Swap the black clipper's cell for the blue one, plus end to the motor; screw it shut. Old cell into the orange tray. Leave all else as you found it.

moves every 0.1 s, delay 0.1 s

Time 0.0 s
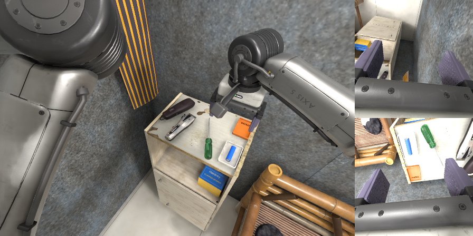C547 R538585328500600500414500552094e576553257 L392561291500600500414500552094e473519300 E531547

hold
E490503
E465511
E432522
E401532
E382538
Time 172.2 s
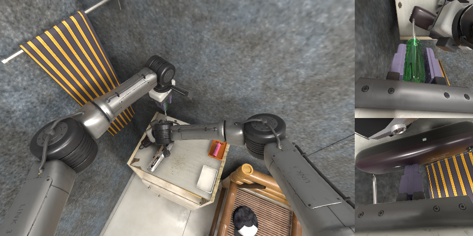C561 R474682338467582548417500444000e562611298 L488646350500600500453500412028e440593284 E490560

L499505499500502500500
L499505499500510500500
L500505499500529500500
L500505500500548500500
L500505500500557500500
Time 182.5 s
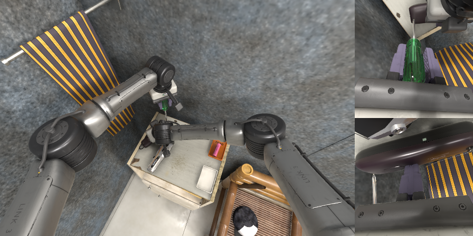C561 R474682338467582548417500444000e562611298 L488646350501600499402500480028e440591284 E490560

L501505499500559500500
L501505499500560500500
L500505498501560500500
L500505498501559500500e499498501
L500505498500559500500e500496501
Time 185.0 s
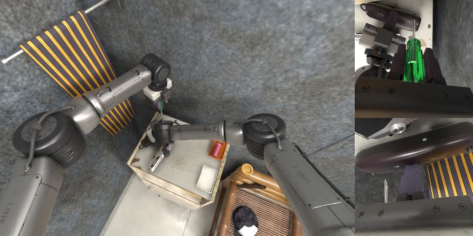C561 R474682338467582548417500444000e562611298 L481644349500600499543500590028e433587284 E490560

L481499498500446500500e483500497
L481499495499445500500e481502495
L481500491499446501500e479502494
L481500488500446501500e475503492
L482500485500446500500e473503491
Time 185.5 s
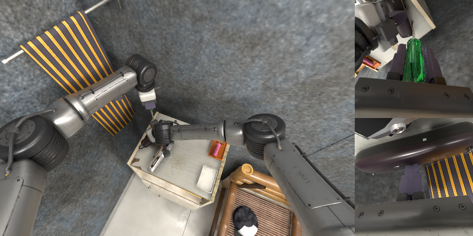C561 R474682338467582548417500444000e562611298 L472643347500600499457500591028e422588281 E490560

L482500483499445500500e474505490
L482500482499445500500e474504489
L486500481500446500500e476504489
L490499480500446500500e479503490
L495499479499446500500
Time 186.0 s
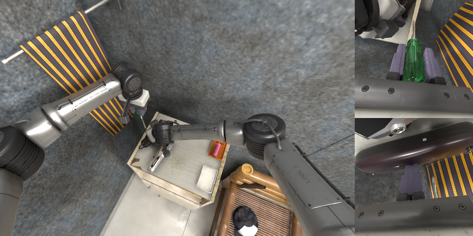C561 R474683338467582548417500444000e562611298 L463643338500600500401500515028e409590276 E490560

L498499478499445500500
L499499478499445500500
L499499478499446500500
L499500481500451501500e489505492
L500501484500456501500e491504493
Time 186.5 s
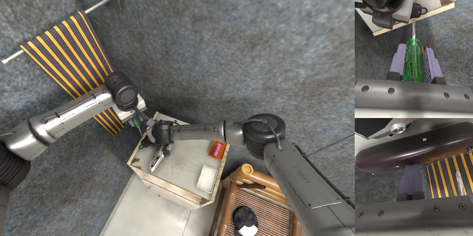C561 R474682338467582548417500444000e562611298 L462642326500600500439500421028e401594271 E490560

L500501490500465500500
L500502495499475500500
L500502498499484500500
L501502499500490500500
hold
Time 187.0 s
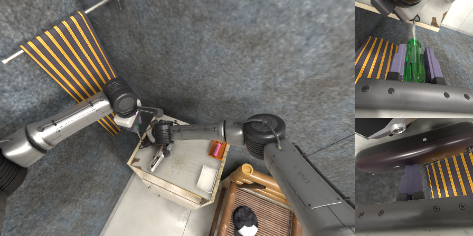C561 R474682338467582548417500444000e562611298 L462643323500600499476499403028e400596269 E490560

hold
L500500500500500500500
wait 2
L500502499
L500504499
L500506500
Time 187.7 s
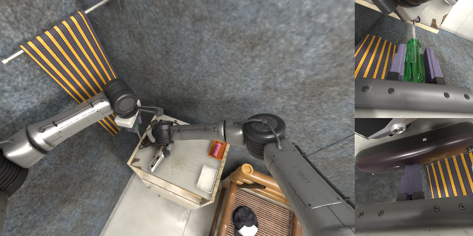C561 R474682338467582548417500444000e562611298 L462644323500600500478500402028e400597269 E490560

L501507500
L501507500
L501507500
L500506500
L500504499
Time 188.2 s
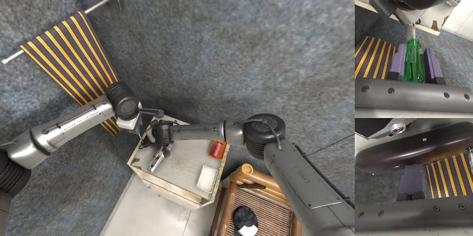C561 R474682338467582548417500444000e562611298 L462647323500600499478499402028e401598269 E490560

L500505499
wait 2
L500505498501504500500
L500505499501511500500
L500505499500529500500
L500505500500548500500e499493502
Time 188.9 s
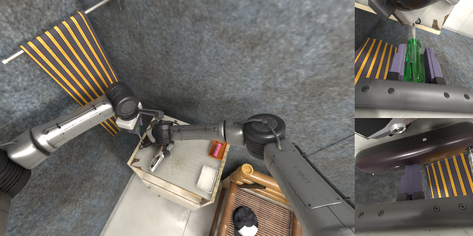C561 R474682338467582548417500444000e562611298 L462647323500600499467499406028e401598269 E490560

L500505499501558500500e498491502
L500505499501560499500e499492502
L501505499501561500500e500493502
L501505499501561500500e500494502
L501505499501560500500e500495502
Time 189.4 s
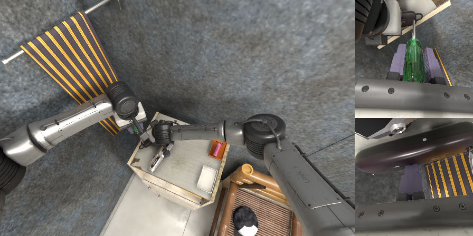C561 R474682338467582548417500444000e562611298 L462647324500600499400500491028e401593271 E490560

L501505499501560500500e501496502
L501505499501561500500e501495502
L501505499501561500500e500495501
L501505499501561499500e500496501
L501505498501560500500e500496501
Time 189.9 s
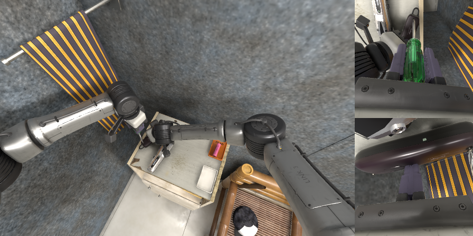C561 R474683338467582548417500444000e562611298 L463647324500600499437501577028e401589272 E490560

L501505498501560500500e500496501
L501505498501560499500e500496501
L500505498501561499500e500497501
L500505498501561499500e499497500
L500505498501560499500e500497501
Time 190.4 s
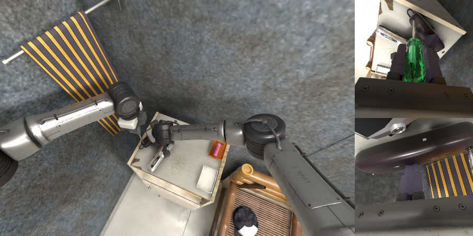C561 R474683338467582548417500444000e562611298 L463647323500600499548501588028e401586272 E490560

L500505498501560500500e500496501
L500505498501561500500e499497500
L500505498501561499500e499497500
L500505498501560499500e498498499
L500505498501556499500e499497500
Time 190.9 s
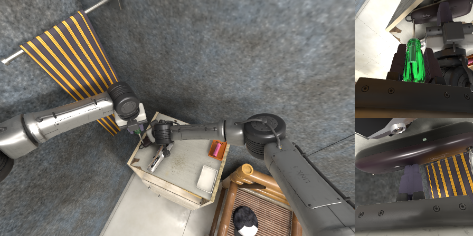C561 R474682338467582548417500444000e562611298 L463647323500600499600500510028e401583273 E490560

L500505499501537500500
hold
hold
hold
L500502499
L500500499501497500500
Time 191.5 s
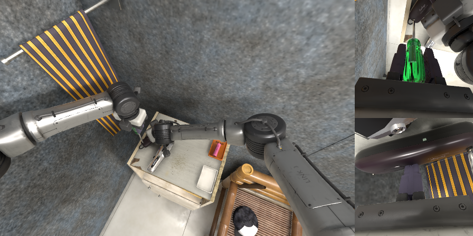C561 R474682338467582548417500444000e562611298 L463647323500600499595500467028e401582273 E490560

L500499499500476500500
L500499500500453500500
L501500500500441500500
L501500500500439500500e501504500
L501500500500439500500
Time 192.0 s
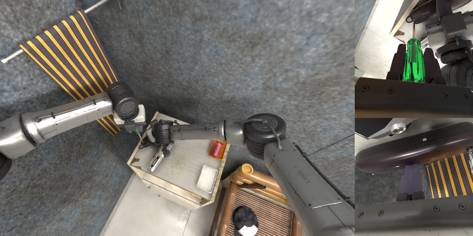C561 R474682338467582548417500444000e562611298 L463647323500600500594500533028e400584272 E490560

L501500500500439500500
L500501500499439500500e501504500
L500501500499438500500
L500501501499438501500
L500500500500439501500
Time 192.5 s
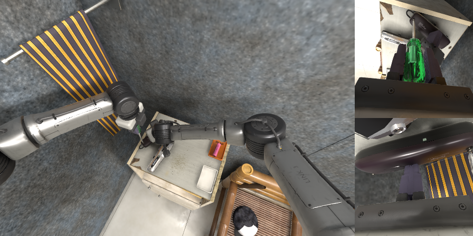C561 R474682338467582548417500444000e562611298 L463647323500600500512500599028e400587272 E490560

L500500500500439500500e500504499
L500500500500438500500
L500500500500438500500
L500500500499439500500
L499500500500439500500e500505499
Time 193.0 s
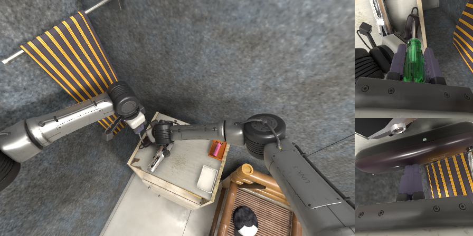C561 R474682338467582548417500444000e562611298 L463647323500600500416500555028e400591271 E490560

L499500500500439500500
L499501499500438500500
L499501499500438500500e500507498
L500500499500438500500
L500500499500443500500
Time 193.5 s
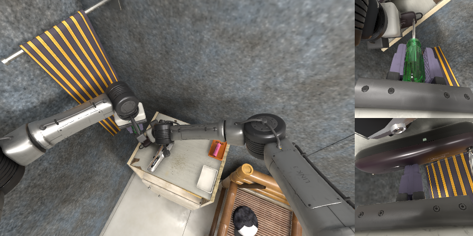C561 R474682338467582548417500444000e562611298 L462647323500600500414500449028e400594270 E490560

L500503499500464500500
L500505499
L500505500500501500500
L500505500500510500500
L500505499501530500500e500495502
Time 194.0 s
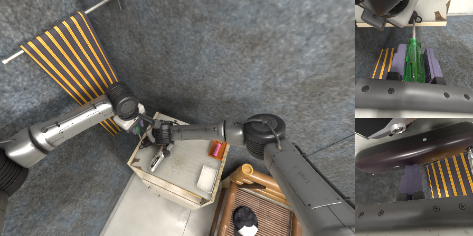C561 R474683338467582548417500444000e562611298 L462647323500600499441499419028e401596270 E490560

L501505499501550500500e499492502
L501505499501560500500e500494502
L501505500501562500500e500494502
L501505499501562500500e500494502
L501505499501561500500e500493502
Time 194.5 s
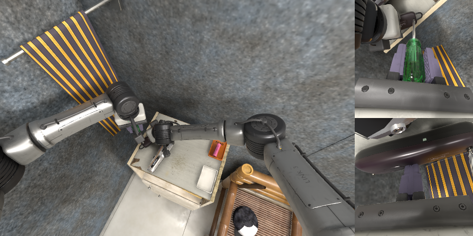C561 R474682338467582548417500444000e562611298 L462647324500600499400500497028e401591271 E490560

L501505499501561500500
L501505499501562499500
L501505499501562499500
L501505499501562500500e500495501
L501505498501562500500e501495502
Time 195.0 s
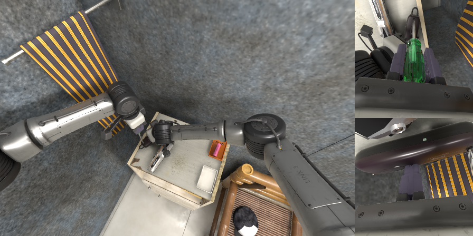C561 R474682338468582548417500444000e562611298 L463647324500600499451501587028e401588272 E490560

L500505498501562499500e500496501
L500505498501562499500e500497501
L500505498501562500500e500496501
L500505498501562500500e500496501
L500505498501562499500e499496500
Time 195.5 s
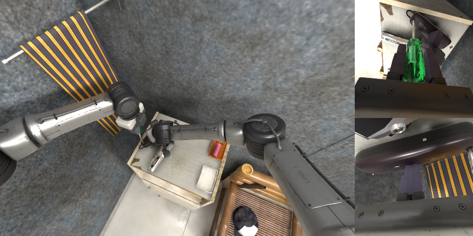C561 R474682338467582548417500444000e562611298 L463647323500600499556501583028e401585272 E490560

L500505498501562499500e499496500
L500505499501562500500e501498501
L500505499501562500500e501499501
L499505499501558499500e499497500
L499505499501538499500
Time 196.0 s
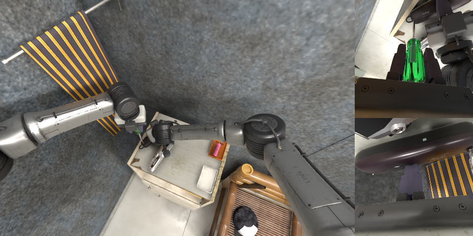C561 R474682338467582548417500444000e562611298 L463647323500600499599500489028e401583273 E490560

hold
hold
L501505499501501500500
hold
L500502499
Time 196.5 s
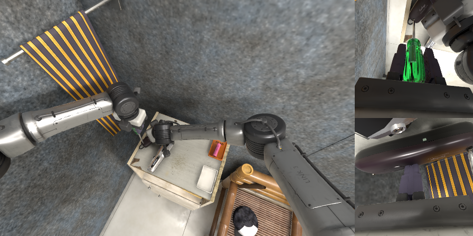C561 R474682338467582548417500444000e562611298 L462647323500600499594500467028e401582273 E490560

L500500499501497500500
L501499499500476500500
L501499500500453500500
L501500500500441500500
L501500500500439500500e501503500
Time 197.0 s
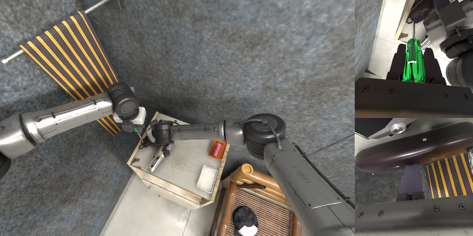C561 R474682338467582548417500444000e562611298 L463647323500600500597500522028e400584272 E490560

L501500500499439500500
L500500500499439500500
L500501500499439501500e501504500
L500500501500439501500
L500500501500439500500
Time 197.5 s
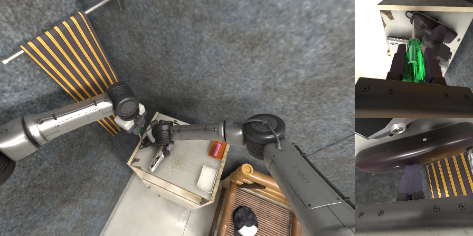C561 R474682338467582548417500444000e562611298 L463647323500600499534501594028e401586272 E490560

L500501500500438500500e500504499
L500501500500438500500
L500500500500438500500
L500500500500438500500e500505499
L500500500500439500500
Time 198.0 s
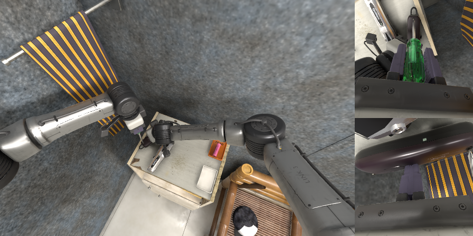C561 R474683338467582548417500444000e562611298 L463647323500600500423500563028e400589271 E490560

L499500500499439500500
L499501499499439500500
L499500499500438500500e500505499
L500500499500438500500
L499500499500439500500
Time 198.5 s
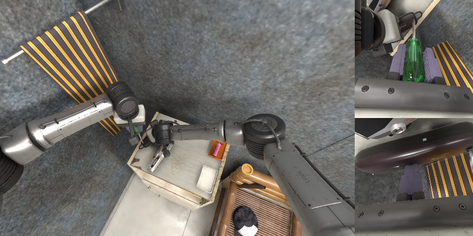C561 R474683338467582548417500444000e562611298 L462647323500600500405500469028e400592270 E490560

L500501499499443500500e500507498
L500503499499463500500
L500505500500486500500
L500505499500501500500
L500505499501511500500
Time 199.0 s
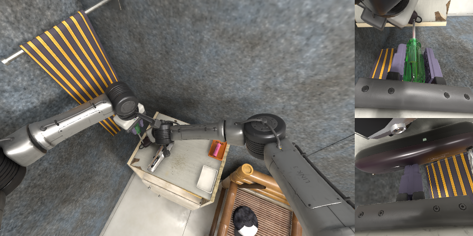C561 R474682338467582548417500444000e562611298 L462647323501600499444500417028e400594270 E490560

L501505499501530500500
L501505500501550500500
L501505500501560500500e500493502
L501505499501561500500e500493502
L501505499501561500500e500493502
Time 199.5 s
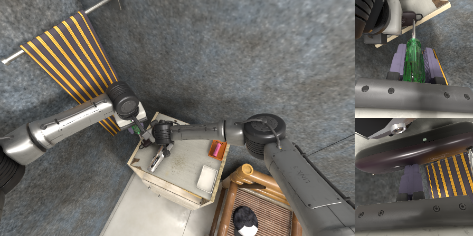C561 R474682338467582548417500444000e562611298 L462647324500600499401500485028e401592271 E490560

L501505499501562500500e501496502
L501505499501562499500e500496501
L501505499501562499500e500495501
L501505499501562500500e500495501
L501505498501562500500e500496501
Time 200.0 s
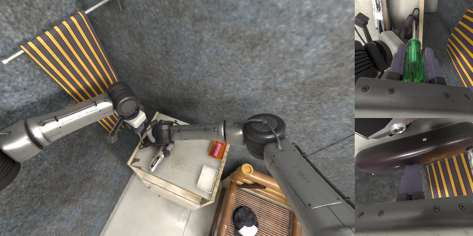C561 R474683338468582548417500444000e562611298 L463648324500600499433501575028e401588272 E490560

L501505498501562500500e500496501
L500505498501562499500e500496501
L500505498501562499500e500497501
L500505498501562500500e500496501
L500505498501562500500e500496501
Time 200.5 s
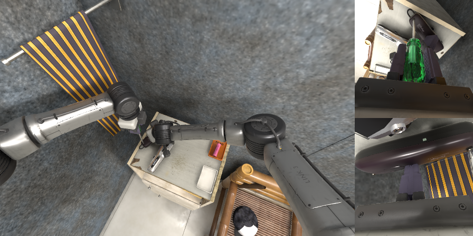C561 R474682338467582548417500444000e562611298 L463647323500600499536501593028e401585272 E490560

L500505498501562500500
L500505498501562499500
L500505499501562499500
L499505499501562499500e499496500
L500505499501558500500
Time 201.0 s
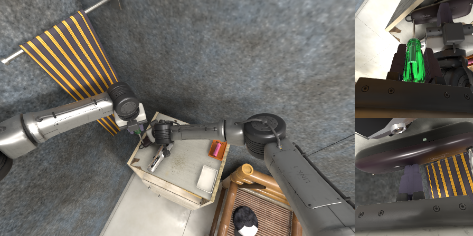C561 R474682338467582548417500444000e562611298 L463647323500600499599500510028e401583273 E490560

L500505499501538500500
hold
hold
hold
L500502499
L500500499501497500500
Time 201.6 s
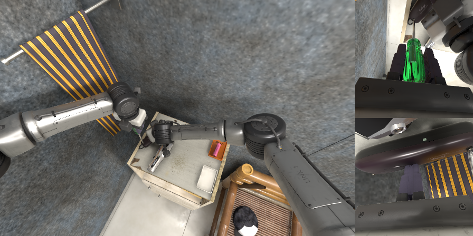C561 R474682338467582548417500444000e562611298 L462647323500600499595500468028e401582273 E490560

L500499499500477500500
L501499500500454500500
L501500500500441500500e502502501
L501501500500439500500
L501500500500439500500
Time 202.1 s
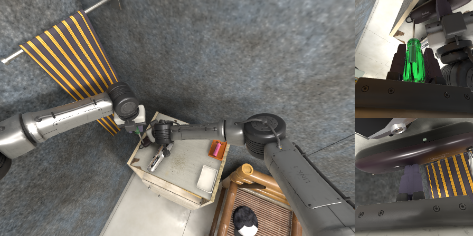C561 R474683338467582548417500444000e562611298 L463647323500600500594500533028e400583273 E490560

L501500500499438500500
L500500500499438500500e501504500
L500501500500439500500
L500500501500439501500
L500500500499438501500e501504500
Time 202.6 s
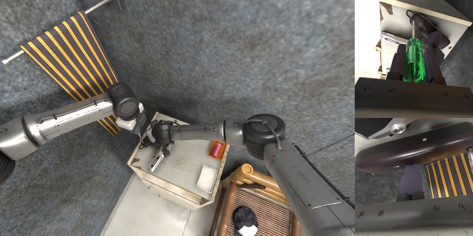C561 R474683338467582548417500444000e562611298 L463647323500600500501500600028e400587272 E490560

L500500500500438500500
L500500500500439500500
L500501500499439500500e500504499
L499500500499438500500
L499500500500439501500
